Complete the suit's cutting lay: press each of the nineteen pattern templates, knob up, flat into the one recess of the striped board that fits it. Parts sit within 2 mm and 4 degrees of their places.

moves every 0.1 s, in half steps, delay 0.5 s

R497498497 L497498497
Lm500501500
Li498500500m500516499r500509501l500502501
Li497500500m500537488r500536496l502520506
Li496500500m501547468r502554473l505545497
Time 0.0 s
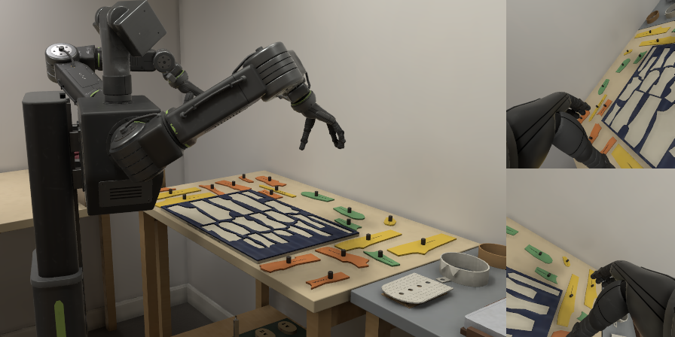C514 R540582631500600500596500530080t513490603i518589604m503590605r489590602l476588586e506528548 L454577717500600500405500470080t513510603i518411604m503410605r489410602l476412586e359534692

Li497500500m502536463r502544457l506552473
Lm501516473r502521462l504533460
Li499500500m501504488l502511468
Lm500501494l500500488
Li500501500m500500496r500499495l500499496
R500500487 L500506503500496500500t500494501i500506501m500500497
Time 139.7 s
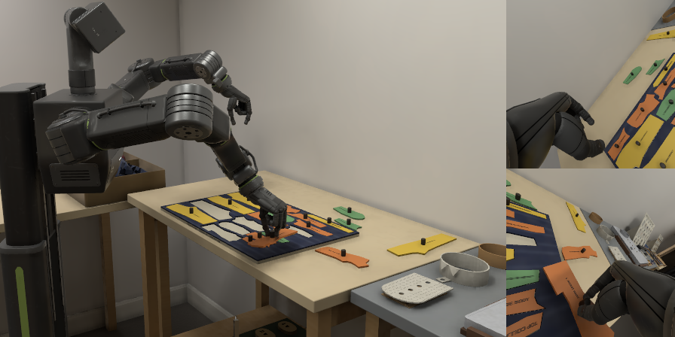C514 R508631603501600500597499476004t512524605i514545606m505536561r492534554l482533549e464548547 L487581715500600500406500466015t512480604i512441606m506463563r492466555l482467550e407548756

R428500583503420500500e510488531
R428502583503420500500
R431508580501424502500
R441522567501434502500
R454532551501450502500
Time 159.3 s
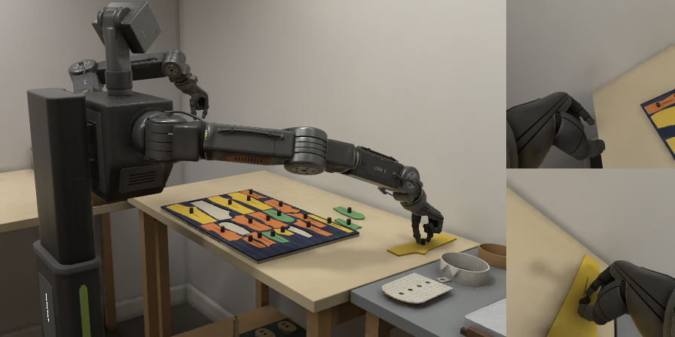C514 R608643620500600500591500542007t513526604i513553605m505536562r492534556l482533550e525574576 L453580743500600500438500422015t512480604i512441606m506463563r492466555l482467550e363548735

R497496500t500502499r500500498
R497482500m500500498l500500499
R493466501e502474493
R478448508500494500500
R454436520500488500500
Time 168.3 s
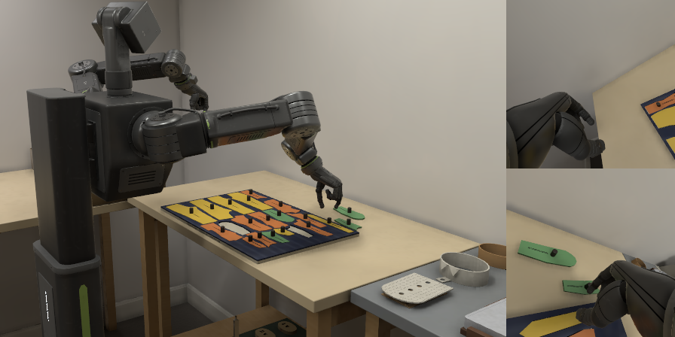C514 R554633664499600500598501482016t512519605i513559605m505536562r492533555l482533550e522557598 L453580743500600500438500422015t512480604i512441606m506463563r492466555l482467550e363548735

hold
hold
hold
hold
R499498498
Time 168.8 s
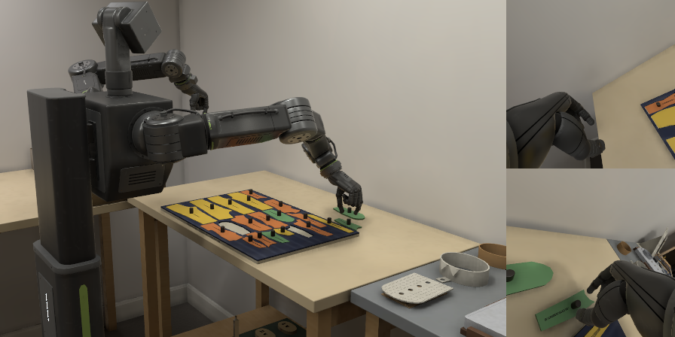C514 R565636661500600500591500457016t512519605i513559605m505536562r492533555l482533550e521562604 L453581743500600500438500422015t512480604i512441606m506463563r492466555l482467550e363548735

hold
R499498498
R499500498
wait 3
R499514496t500507500i500495500
R499530496
R499536496t500507500i500494500
R500532497t501507500i501494500
R500520497t501506500i501494500
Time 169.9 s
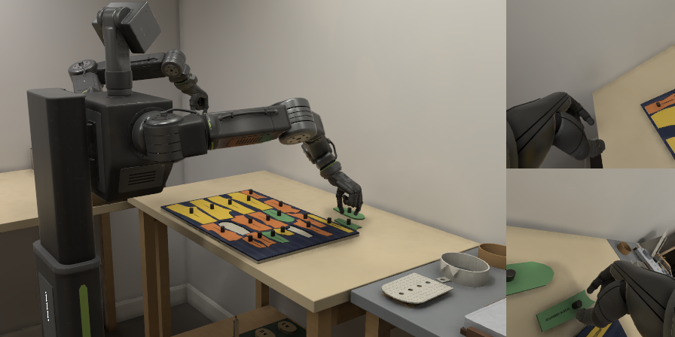C514 R565637661500600500590500457016t512519605i513559605m505536562r492533555l482533550e521562605 L453581743500600500438500422015t512480604i512441606m506463563r492466555l482467550e363548735

Rt500506500i500494500
Rt500503499i500498499
Ri500497499m500500499r500500499
Rt500503498l500500499
Rm500500498r500501499
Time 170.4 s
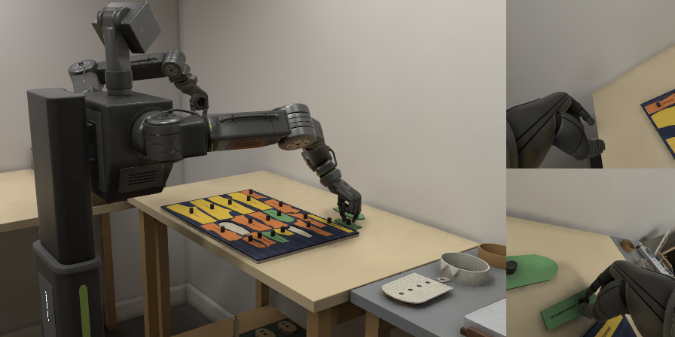C514 R565643661500600500590500457003t513528605i513552606m505536562r492533555l482533550e520566606 L453581743500600500438500422015t512480604i512441606m506463563r492466555l482467550e363548735

hold
R497498497
R497484497
R499468496
R496448495501490502500e505464481
R491438492501476502500e508450462
R480444488500454500500e511446444
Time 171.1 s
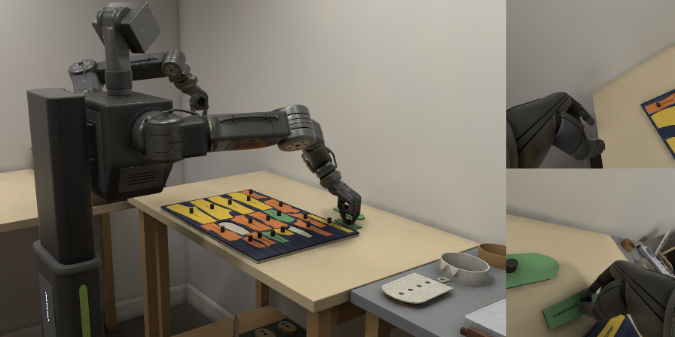C514 R565643661500600500590500457002t512529605i513550606m505537561r492534554l482533549e520567606 L453581743500600500438500422015t512480604i512441606m506463563r492466555l482467550e363548735

R473460483500438500500e512454430
R469478481500426500500e513472422
R468488483501422502500e514498410
R468494483501418502500e511508410
R468496483501418502500e506504420
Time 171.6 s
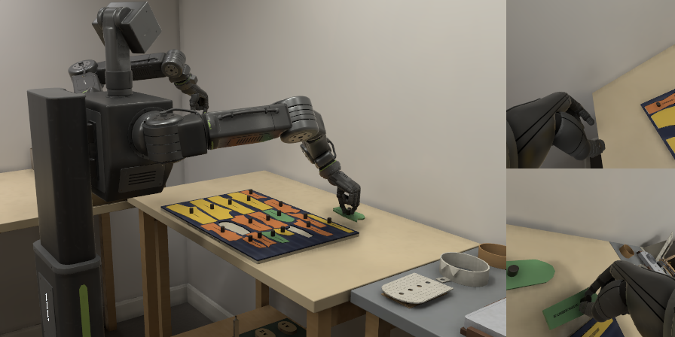C514 R564635660500600500594500466002t512529604i513551606m505537560r492534554l482533549e521561602 L453581743500600500438500422015t512480604i512441606m506463563r492466555l482467550e363548735

R468498483500418500500e502504423
R466500484500420500500e500518425
R466500484501420502500e497514430
R468500483501418502500
R469498481503418500500e494506448
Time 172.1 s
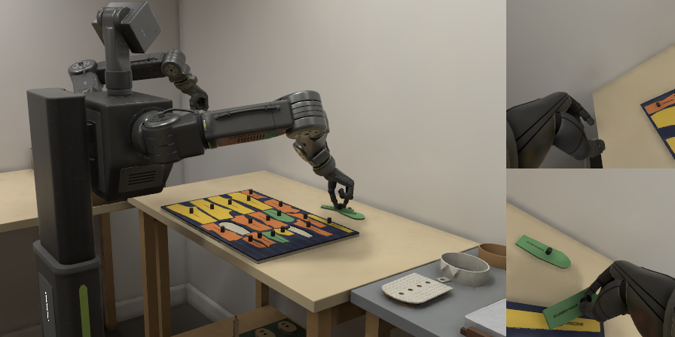C514 R558631657500600500597500523002t512529604i513551606m505537560r492534554l482533549e524555584 L453581743500600500438500422015t512480604i512441606m506463563r492466555l482467550e363548735

R468500483503418500500e494512455
R468500483503420500500e495512465
R468500483501420502500e497522474
R469498484501420502500e498530478
R469498484501418502500e500536487
